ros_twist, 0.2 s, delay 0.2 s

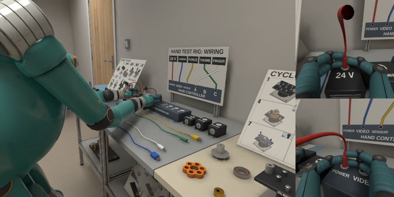R 656 115 868, 93 36 0, 36 -93 8, 5, tips 0 -12 128, 12 10 130, -12 11 131. L 656 286 862, 100 0 -3, 0 -100 -8, 5, tips 0 12 128, 12 -9 130, -12 -11 131. Base. Camera 26 -729 1126, 54 80 -25, 83 -56 1

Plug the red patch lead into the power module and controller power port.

right_twist: {linear: {x: 0.008, y: 0.009, z: 0.046}, angular: {x: 0.02, y: -0.06, z: 0.00}}
right_gripper: {position: 0.000}
right_thumb: {thumb_x: 0.000, thumb_y: 0.000, thumb_z: 0.000}
right_index: {index_x: 0.000, index_y: 0.000, index_z: 0.000}
right_middle: {middle_x: 0.000, middle_y: 0.000, middle_z: 0.000}
left_twist: {linear: {x: 0.013, y: -0.001, z: 0.053}, angular: {x: 0.00, y: -0.07, z: -0.03}}
left_gripper: {position: 0.000}
left_thumb: {thumb_x: 0.000, thumb_y: 0.000, thumb_z: 0.000}
left_index: {index_x: 0.000, index_y: 0.000, index_z: 0.000}
left_middle: {middle_x: 0.000, middle_y: 0.000, middle_z: 0.000}
cmd_vel: {linear: {x: 0.000, y: 0.000}, angular: {z: 0.00}}
